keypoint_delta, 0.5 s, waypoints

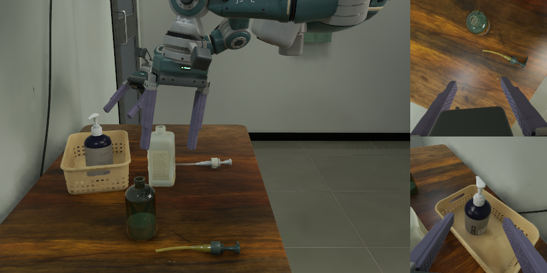R -233 315 1054, -49 53 -69, -82 0 57, 80. L -58 239 622, -16 98 -6, 88 17 44, 72. Camera 482, 0 35 94, 100 0 0

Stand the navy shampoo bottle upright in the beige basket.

R501497502500499499500500498 L500500500
